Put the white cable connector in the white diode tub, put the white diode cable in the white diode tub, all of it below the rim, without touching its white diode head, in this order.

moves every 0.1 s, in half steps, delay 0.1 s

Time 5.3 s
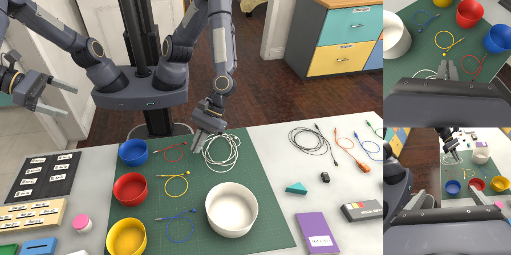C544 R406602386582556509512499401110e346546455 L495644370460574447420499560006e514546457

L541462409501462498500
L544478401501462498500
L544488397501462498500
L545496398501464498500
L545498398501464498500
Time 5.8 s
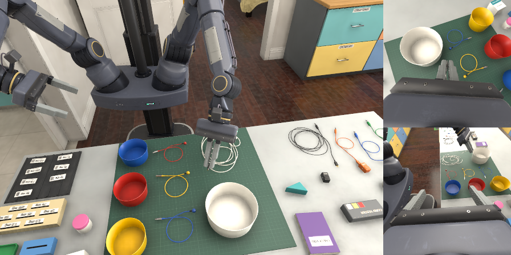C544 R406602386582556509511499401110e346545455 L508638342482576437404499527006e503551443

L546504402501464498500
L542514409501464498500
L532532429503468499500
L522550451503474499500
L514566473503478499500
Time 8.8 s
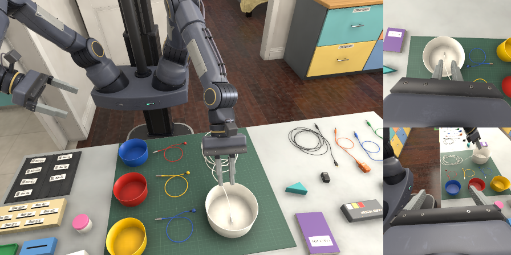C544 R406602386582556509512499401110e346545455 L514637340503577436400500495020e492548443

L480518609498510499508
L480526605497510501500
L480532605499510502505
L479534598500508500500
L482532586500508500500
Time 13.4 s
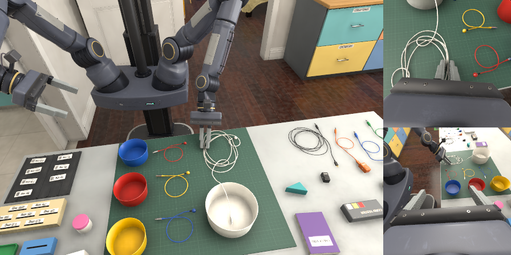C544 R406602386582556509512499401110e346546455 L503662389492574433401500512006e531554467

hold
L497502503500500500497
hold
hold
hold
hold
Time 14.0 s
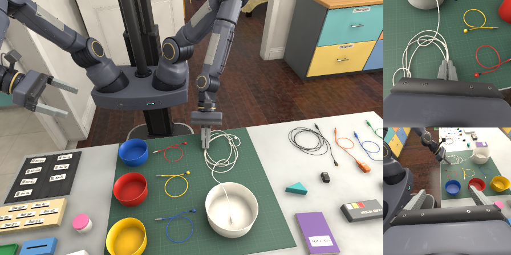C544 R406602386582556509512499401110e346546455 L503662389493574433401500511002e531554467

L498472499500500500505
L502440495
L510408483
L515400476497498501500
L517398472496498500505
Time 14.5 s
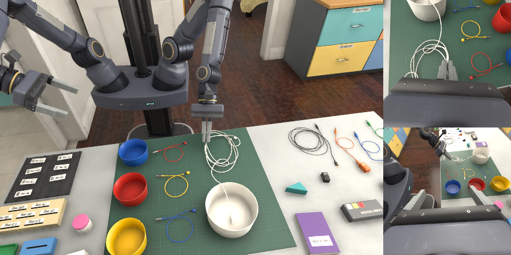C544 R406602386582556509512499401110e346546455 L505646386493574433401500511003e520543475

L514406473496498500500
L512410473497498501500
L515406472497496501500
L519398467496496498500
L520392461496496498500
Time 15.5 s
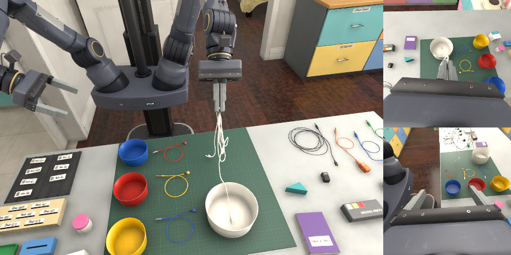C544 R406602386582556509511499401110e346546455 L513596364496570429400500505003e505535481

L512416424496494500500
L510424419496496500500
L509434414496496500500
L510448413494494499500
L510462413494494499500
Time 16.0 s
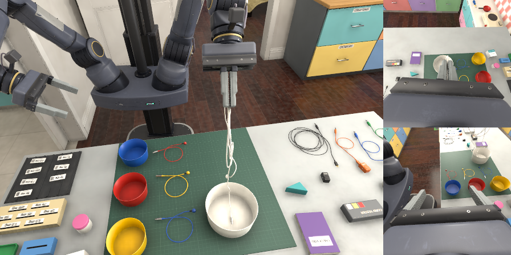C544 R406602386582556509511499401110e346545455 L516578343500568427400500500003e502539463

L509472410494494499500
L510482408494494499500
L508488412494494499500
L508490427494494499500
L507490450
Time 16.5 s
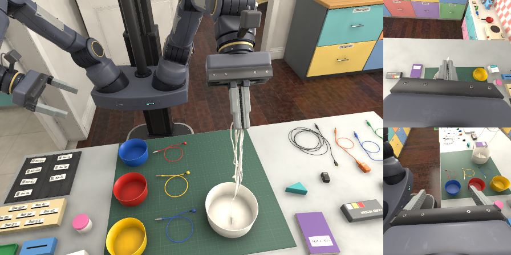C544 R406602386582556509511499401110e346545455 L518574320503565424400500495003e499552439

L503492477
hold
hold
hold
hold
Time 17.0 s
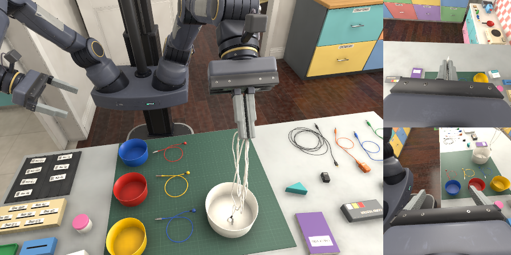C544 R406602386582556509512499401110e346545455 L519573317504564424400500495003e499555436

hold
hold
L498500504
hold
hold
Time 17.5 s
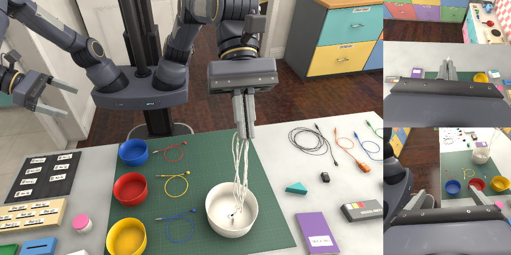C544 R406602386582556509512499401110e346545455 L519574317504564424400500495003e499555436

hold
hold
hold
hold
hold
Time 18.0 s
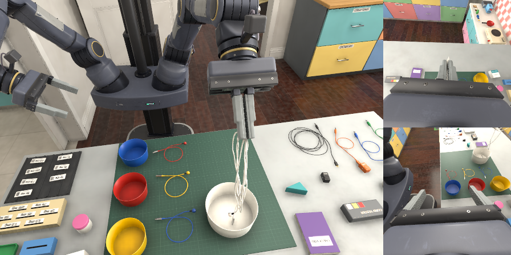C544 R406602386582556509512499401110e346545455 L519574317504564424400500495003e499555436

hold
hold
hold
hold
hold
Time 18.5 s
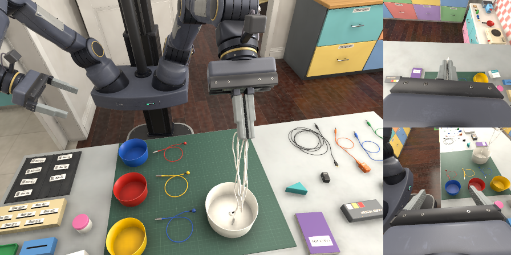C544 R406602386582556509512499401110e346545455 L519574317504564424400500495003e499555436

hold
hold
hold
hold
hold
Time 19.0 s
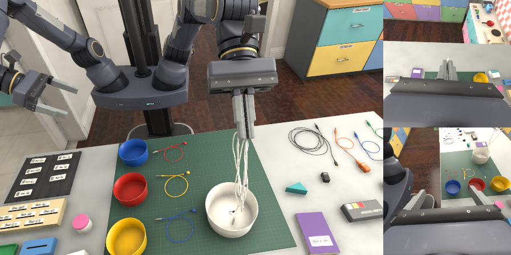C544 R406602386582556509512499401110e346545455 L519574317504564424400500495003e499555436

hold
hold
hold
hold
hold
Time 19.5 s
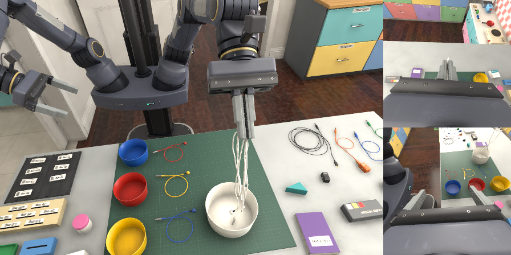C544 R406602386582556509512499401110e346545455 L519574317504564424400500495003e499555436

hold
hold
hold
hold
hold
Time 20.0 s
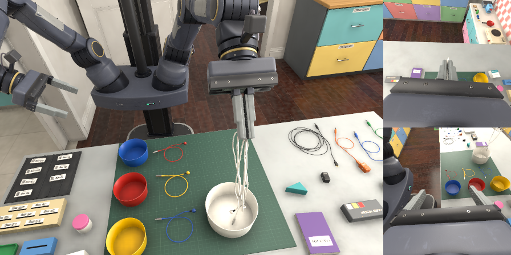C544 R406602386582556509512499401110e346545455 L519574317504564424400500495003e499555436

hold
L504524511503500499500
L508554517506500501500
L513578521511500500500
L514584522511500500500
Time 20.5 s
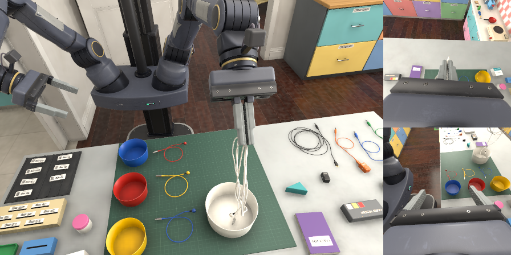C544 R406602386582556509512499401110e346545455 L521585320504568427400500495003e500553438

L513592519511500500500
L511590514511498500500
L507592505
L501592498506500501500
L488590497
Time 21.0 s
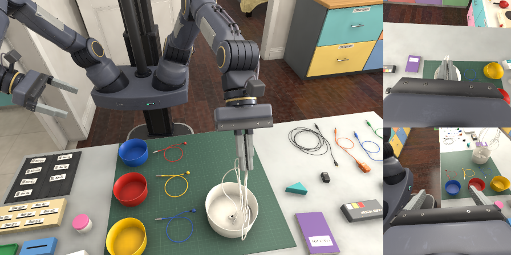C544 R406602386582556509512499401110e346545455 L523607321504573432400500494003e502555437

L477586497506500501500
L461580498
L448574499506500501500e458514472
L440568502504500500500e442510472
L439564504504500500500e438514472
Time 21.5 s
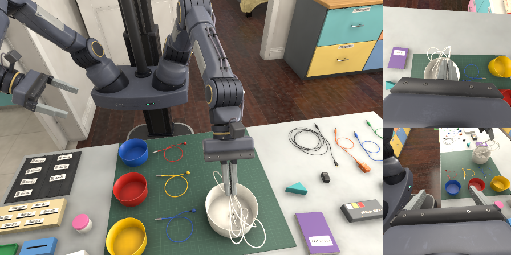C544 R406602386582556509512499401110e346545455 L513628320503576435400500494003e494559431

L450554504504500500500e449514477
L464538502e462514483
L481518503e478508490
hold
hold
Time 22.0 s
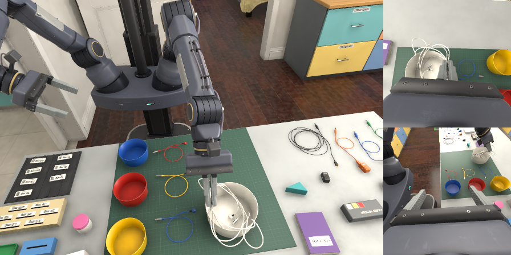C544 R406602386582556509512499401110e346546455 L505637320504578437400500494003e486560428

hold
hold
hold
L500498500
hold
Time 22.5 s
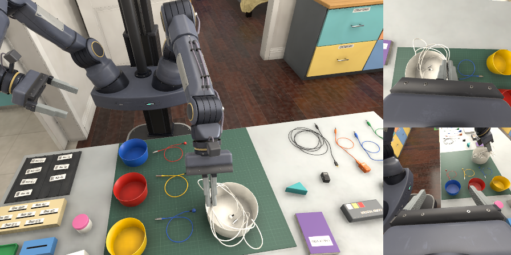C544 R406602386582556509512499401110e346546455 L505636320504578437400500494003e486561428

hold
hold
hold
hold
L501498531500496500500e487480514
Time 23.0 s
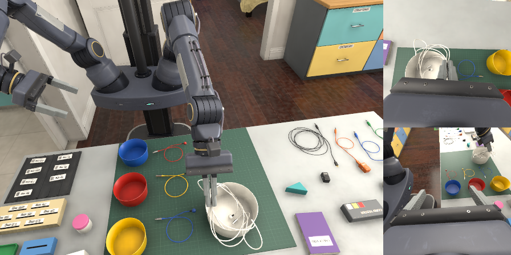C544 R406602386582556509512499401110e346546455 L505636320503578437400500494003e486561428

L504496561500492500500e475460533
L507494582498490499500e475448546
L507496588498490499500e478452549
L507498593500488500500e479452552
L508498591500488500500e484458552
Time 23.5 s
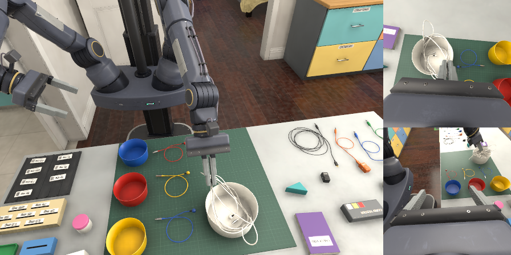C544 R406602386582556509512499401110e346545455 L506636339509577436401500486003e481548440

L508498576500490500500e488468543
L505498557500492500500e488480532
L501498531e489490515
hold
hold
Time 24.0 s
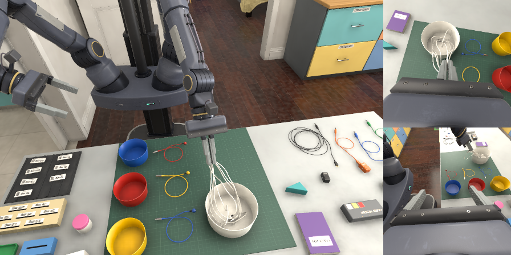C544 R406602386582556509512499401110e346545455 L507636351512577437402500480003e479543447

hold
hold
hold
hold
hold
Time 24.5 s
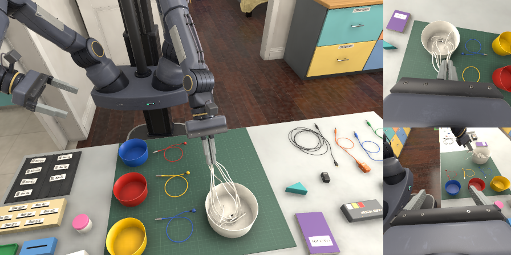C544 R406602386582556509512499401110e346545455 L507636351512577437402500480003e479543447

hold
hold
hold
hold
hold
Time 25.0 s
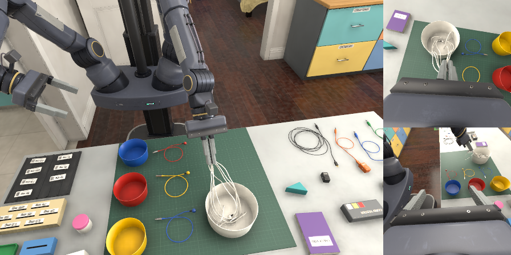C544 R406602386582556509512499401110e346545455 L507636351512577437402500480003e479543447

hold
hold
L500498476
L500496450503500499500
L499494428504498500500
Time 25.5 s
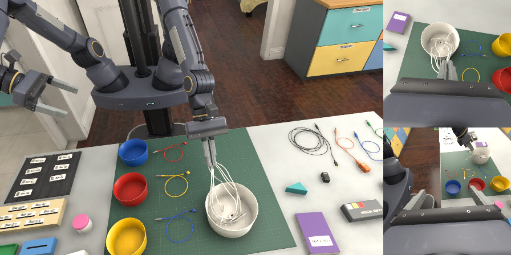C544 R406602386582556509511499401110e346545455 L507636346512577438402500480003e477545443

L502494422
L505502424502496501500
L511512426502496501500
L518524436504494502500
L523532447502492501500
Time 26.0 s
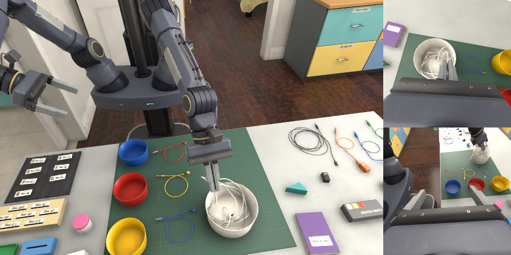C544 R406602386582556509511499401110e346545455 L509638327514580441403500477003e472560428

L527540455502492501500
L527542459502492501500
L526538466502494501500
L519528476500496500500
L510514487500496500500
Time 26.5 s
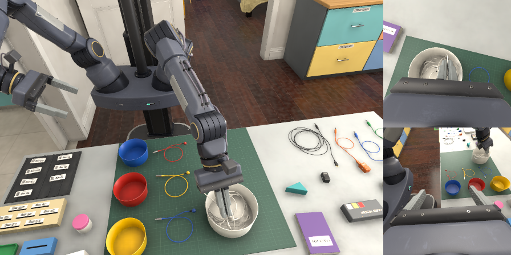C544 R406602386582556509511499401110e346545455 L515648317517581444404500471003e475575418

hold
hold
L501498503
hold
hold
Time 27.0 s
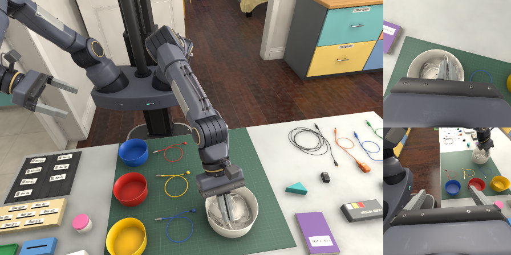C544 R406602386582556509512499401110e346545455 L515648316518581444405500470003e475576417

L501498503
hold
hold
hold
hold
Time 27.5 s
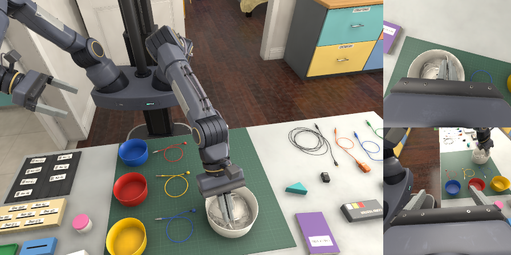C544 R406602386582556509512499401110e346545455 L516648316518581444405500470003e475576417

hold
hold
hold
hold
L521510503
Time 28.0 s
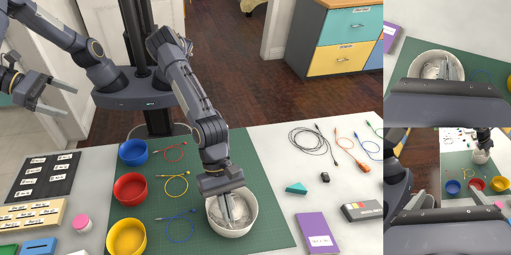C544 R406602386582556509512499401110e346545455 L516648316518581444405500470003e475576417

L540522504
L550530511
L546526516
L542522519
L531516518
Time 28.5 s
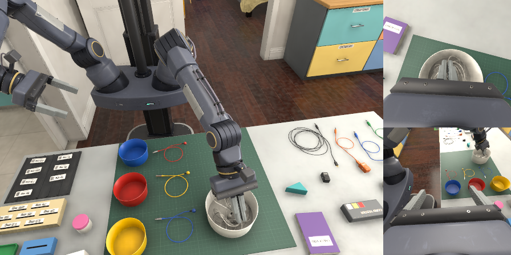C544 R406602386582556509512499401110e346545455 L526655319517581444405500470003e483578417

L518508513
L506502507
hold
hold
hold
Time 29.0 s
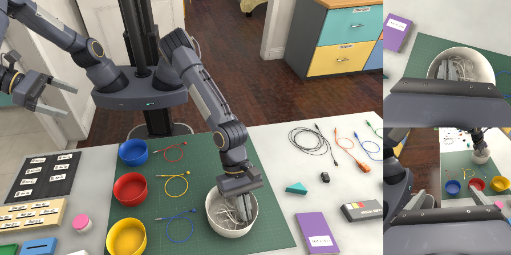C544 R406602386582556509512499401110e346545455 L528656320518581444405500470003e484578417

hold
hold
hold
hold
hold
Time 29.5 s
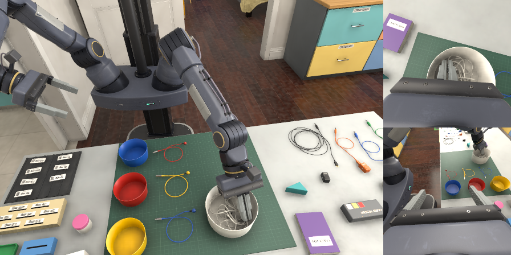C544 R406602386582556509512499401110e346545455 L528656320518581444405500470003e484578417

L499498502500500500511
hold
hold
hold
hold
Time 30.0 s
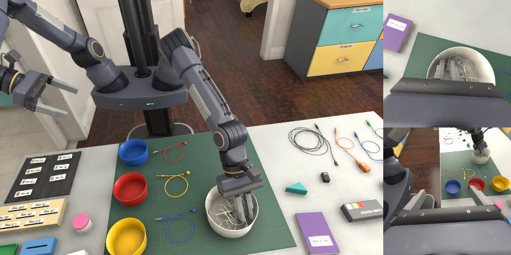C544 R406602386582556509512499401110e346545455 L528656320518581444405500470014e484578417

hold
hold
hold
L498468510498500499500
L495438522496500498500
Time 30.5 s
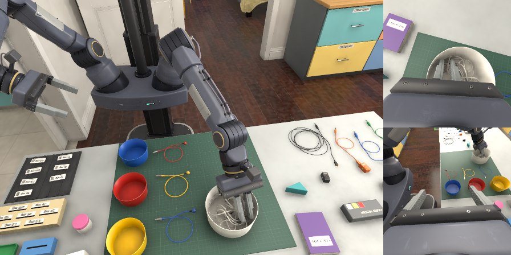C544 R406602386582556509512499401110e346545455 L528655321518581444405500470014e484576417

L486410536494500499500
L481406548494500499503
L466418566493500497500
L455442581493500497505
L442460590492500499500
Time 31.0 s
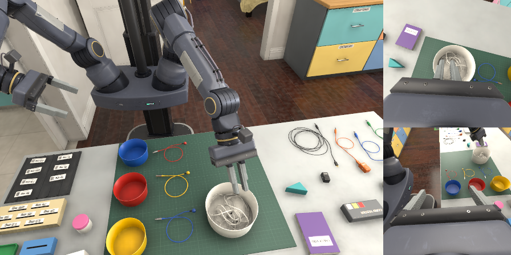C544 R406602386582556509512499401110e346545455 L520634336519576438405500470019e478555433

L448470588492500499500
L454480574495500498500
L471488551496500498500
L484494526498500499500
hold
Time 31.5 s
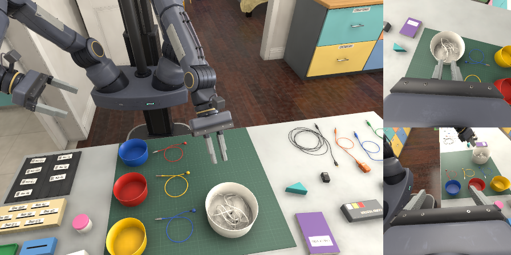C544 R406602386582556509512499401110e346546455 L511630350520573435404499470019e474543448

L501500503
hold
hold
hold
hold
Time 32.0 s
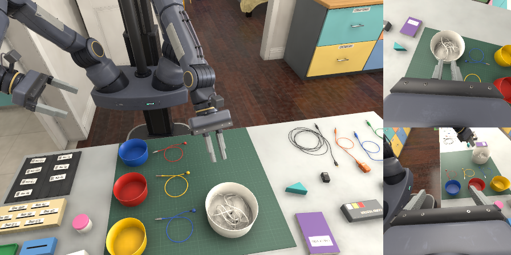C544 R406602386582556509512499401110e346545455 L512630350520573435405500470019e474543448

hold
hold
L499498502
hold
hold
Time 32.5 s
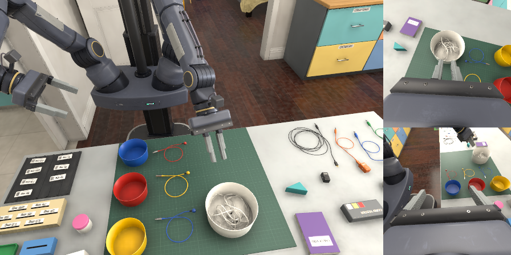C544 R406602386582556509512499401110e346545455 L512630350520573435405500470019e474543447

done
